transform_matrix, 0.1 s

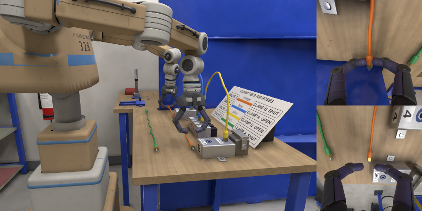R 461 -149 795, 0 -10 -99, 100 1 0, 24, tips 0 -21 130, 0 20 130. L 456 339 762, -3 21 -98, -99 -15 0, 9, tips 0 13 129, 0 -12 130. Base. Camera 270 -802 1063, 11 96 -24, 99 -11 -1
right matrix: -0.006 1.000 0.004 0.461 0.995 0.006 -0.104 -0.149 -0.104 0.004 -0.995 0.795; gripper: 0.024; thumb: 0.000 -0.021 0.130; index: 0.000 0.020 0.130
left matrix: 0.148 -0.988 -0.035 0.456 -0.966 -0.152 0.207 0.339 -0.210 0.003 -0.978 0.762; gripper: 0.009; thumb: 0.000 0.013 0.129; index: 0.000 -0.012 0.130
base: 0.000 0.000 0.000

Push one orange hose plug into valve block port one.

right matrix: -0.006 1.000 0.004 0.461 0.995 0.007 -0.104 -0.149 -0.104 0.003 -0.995 0.795; thumb: 0.000 -0.020 0.130; index: 0.000 0.019 0.130
left matrix: 0.149 -0.988 -0.035 0.456 -0.966 -0.153 0.207 0.338 -0.210 0.003 -0.978 0.761; gripper: 0.000; thumb: 0.000 0.006 0.126; index: 0.000 -0.001 0.124
